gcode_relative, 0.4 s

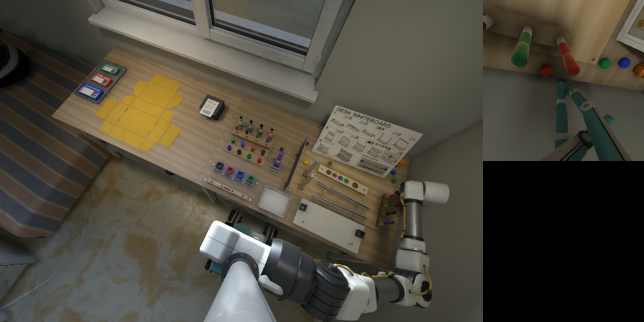R 586 -643 79, 26 -25 -93, 93 -19 31, 48, tips 0 79 173, -3 8 213, 0 -4 212. Base. Camera 38 12 1156, 33 16 -93, 42 -91 -1

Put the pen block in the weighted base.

G91 G1 X-10.3 Y-5.0 Z-19.6 A0.5 B-0.1 C-0.4 S45.7
